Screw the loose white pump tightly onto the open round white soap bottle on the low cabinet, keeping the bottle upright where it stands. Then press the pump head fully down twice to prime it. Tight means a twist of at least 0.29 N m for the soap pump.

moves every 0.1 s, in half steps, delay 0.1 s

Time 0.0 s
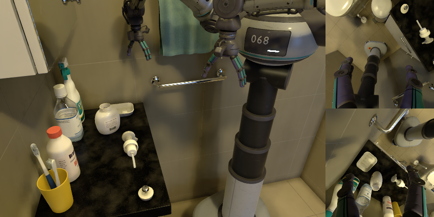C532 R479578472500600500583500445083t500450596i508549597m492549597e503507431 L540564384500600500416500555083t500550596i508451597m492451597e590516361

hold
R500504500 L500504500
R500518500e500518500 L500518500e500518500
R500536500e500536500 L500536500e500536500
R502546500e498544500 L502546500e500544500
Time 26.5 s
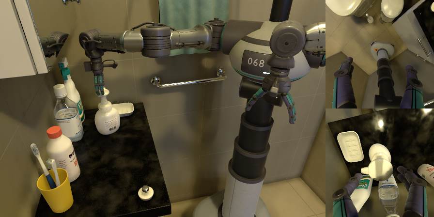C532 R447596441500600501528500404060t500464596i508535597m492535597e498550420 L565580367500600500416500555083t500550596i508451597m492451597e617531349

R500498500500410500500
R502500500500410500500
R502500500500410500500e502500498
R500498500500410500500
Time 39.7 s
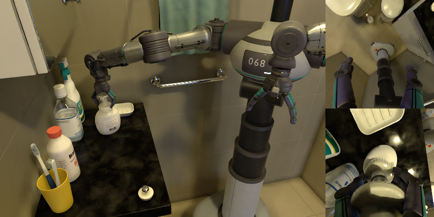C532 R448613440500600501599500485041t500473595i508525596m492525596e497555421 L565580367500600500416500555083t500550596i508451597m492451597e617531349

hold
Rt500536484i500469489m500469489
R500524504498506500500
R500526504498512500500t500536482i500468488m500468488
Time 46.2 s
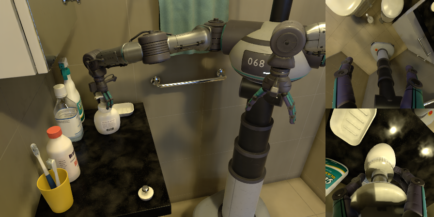C532 R447611440500600500577500436046t500471594i508528596m492528597e497555421 L565580367500600500416500555083t500550596i508451597m492451597e617531349

R500488502t500494501i500506500m500506500
Rt500491501i500510500m500510500
Rt500494501i500508500
R500500500t500497501i500504500m500504500
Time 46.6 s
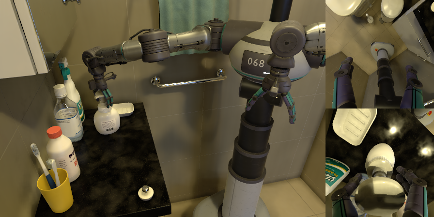C532 R447610440500600500577500436062t500463595i508536596m492536597e497554421 L565580367500600500416500555083t500550596i508451597m492451597e617531349

R500504500
R500510500
R502516500
R502520500
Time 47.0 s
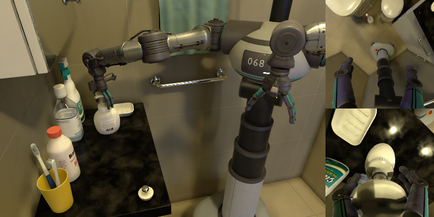C532 R447612440500600500577500436064t500462596i508537596m492537597e497555421 L565580367500600500416500555083t500550596i508451597m492451597e617531349

R500522500
R500524500m500501500
R500526500
R500524500
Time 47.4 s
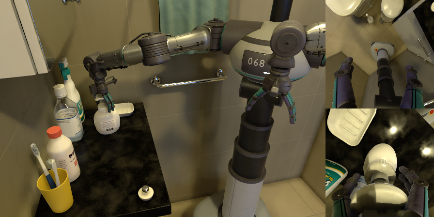C532 R447615440500600500577500436065t500461596i508537596m492538597e497557422 L565580367500600500416500555083t500550596i508451597m492451597e617531349

R502522500i500500501
hold
R500518500i500499501
Rt500502501m500499501
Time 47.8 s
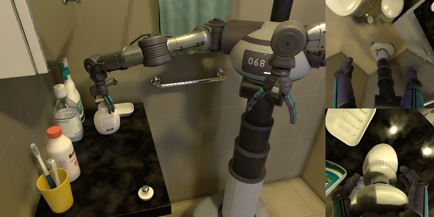C532 R447616440500600500577500436066t500461596i508539597m492538596e496558422 L565580367500600500416500555083t500550596i508451597m492451597e617531349

Ri500498500
hold
R500514500t500505501i500497501m500496501
R500508500t500509501i500495501m500493501
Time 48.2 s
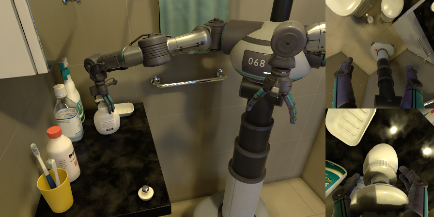C532 R447616440500600500577500436065t500462596i508538597m492538597e496558422 L565580367500600500416500555083t500550596i508451597m492451597e617531349

R502500500m500494500
R502492500i500495500
R500488500t500503500i500497500
R500486500
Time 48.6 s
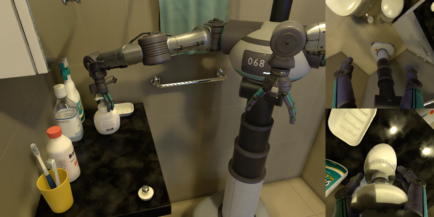C532 R447613440500600500577500436054t500468596i508534597m492533597e497556421 L565580367500600500416500555083t500550596i508451597m492451597e617531349

R502488500t500501500i500500501
R502492500t500498500i500501500m500501500
R500498500t500497500i500502500m500502500
R500508500t500501500i500498500m500499500
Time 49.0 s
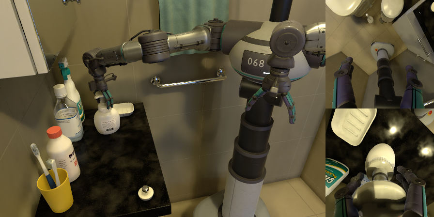C532 R447611440500600500577500436056t500466596i508535597m492533597e497555421 L565580367500600500416500555083t500550596i508451597m492451597e617531349

R500516500i500498500
R500522500t500501500m500499500
R500526500i500500499
R500526500
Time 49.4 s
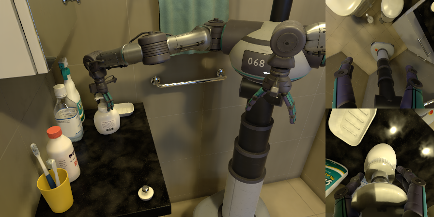C532 R447614440500600500577500436055t500467596i508533597m492532597e497557421 L565580367500600500416500555083t500550596i508451597m492451597e617531349

R500526500i500501500
R500522500
R500518500
R500520500
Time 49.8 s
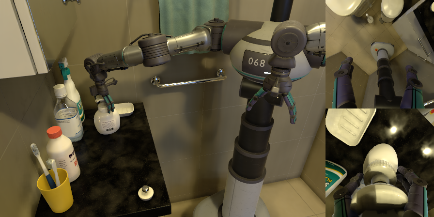C532 R447616440500600500577500436057t500466596i508535597m492533597e496558422 L565580367500600500416500555083t500550596i508451597m492451597e617531349

hold
Rt500501500
R500518500
R500514500
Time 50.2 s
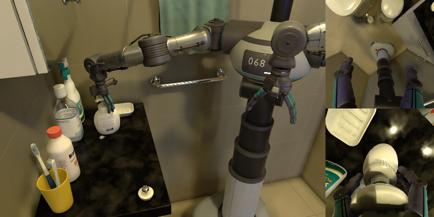C532 R447616440500600500577500436057t500466596i508535597m492533597e496558422 L565580367500600500416500555083t500550596i508451597m492451597e617531349

R500508500
R500500500
R500492500
R500488500
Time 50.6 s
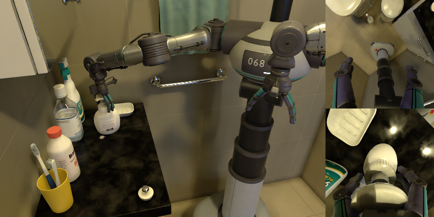C532 R447614440500600500577500436057t500466596i508535597m492533597e497557421 L565580367500600500416500555083t500550596i508451597m492451597e617531349

R500484500
R500476500
R500464500
R502448500t500497500i500501500m500503500
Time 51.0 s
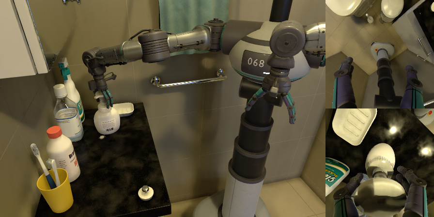C532 R447608440500600500577500436056t500467596i508535597m492532597e497553421 L565580367500600500416500555083t500550596i508451597m492451597e617531349

R502436500t500495500i500503500m500505500
R508436501t500496500
R516442503
R539456505
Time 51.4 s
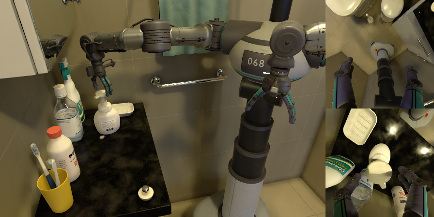C532 R448595441500600500577500436063t500462596i508537597m492537597e499545419 L565580367500600500416500555083t500550596i508451597m492451597e617531349

R561468507
R573474510
R573478510
R561484509
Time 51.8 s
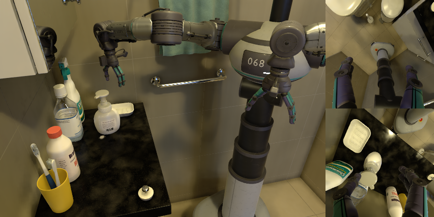C532 R463589443500600500577500436064t500462596i508537597m492537597e509539411 L565580367500600500416500555083t500550596i508451597m492451597e617531349

R545490506
R522494502
hold
hold
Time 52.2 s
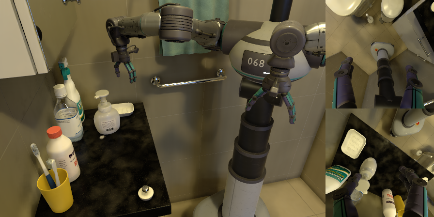C532 R469587443500600500577500436064t500462596i508537597m492537597e512537409 L565580367500600500416500555083t500550596i508451597m492451597e617531349

hold
hold
hold
hold
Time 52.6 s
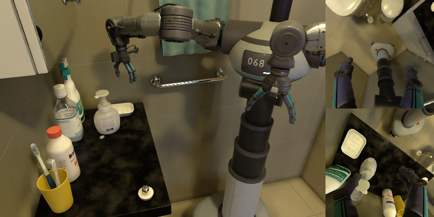C532 R469587443500600500577500436064t500462596i508537597m492537597e512537409 L565580367500600500416500555083t500550596i508451597m492451597e617531349

hold
hold
hold
hold
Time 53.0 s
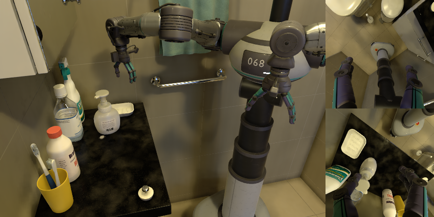C532 R469587443500600500577500436064t500462596i508537597m492537597e512537409 L565580367500600500416500555083t500550596i508451597m492451597e617531349

hold
hold
hold
hold
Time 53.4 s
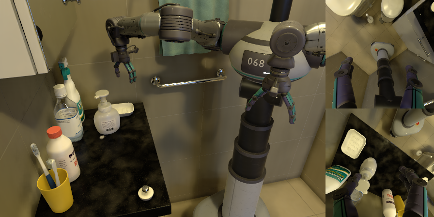C532 R469587443500600500577500436064t500462596i508537597m492537597e512537409 L565580367500600500416500555083t500550596i508451597m492451597e617531349

hold
hold
hold
hold
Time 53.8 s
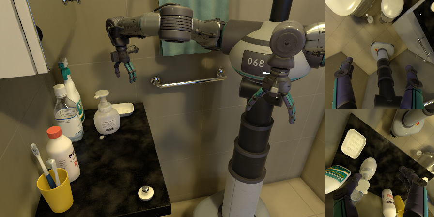C532 R469587443500600500577500436064t500462596i508537597m492537597e512537409 L565580367500600500416500555083t500550596i508451597m492451597e617531349

done
